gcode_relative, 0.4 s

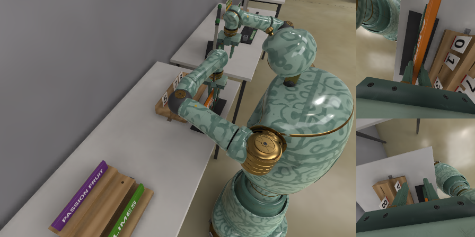R 454 -353 1055, 0 0 -100, -99 -14 0, 40. L 397 -91 980, 0 0 -100, 99 14 0, 14. Base. Camera 89 668 1695, 38 -56 -74, -83 -55 -1

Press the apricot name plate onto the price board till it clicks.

T2 G91 G1 X-0.4 Y0.2 Z0.6 A0.0 B0.0 C0.0 S40.5
